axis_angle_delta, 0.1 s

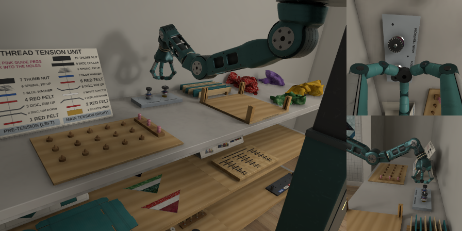R 701 -34 124, 2 0 -100, -86 51 -2, 25, tips 0 -21 135, 18 10 136, -17 10 135. Base. Camera -267 725 431, 69 -62 -37, -63 -77 9

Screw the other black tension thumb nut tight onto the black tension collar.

position: 1.9 -3.6 0.1; rotation: 0.11 0.46 0.88 2.0; gripper: 1.0; thumb: 0.0 0.5 -0.3; index: -0.8 -0.4 -0.4; middle: 0.7 -0.4 -0.4
base: 0.0 0.0 0.0
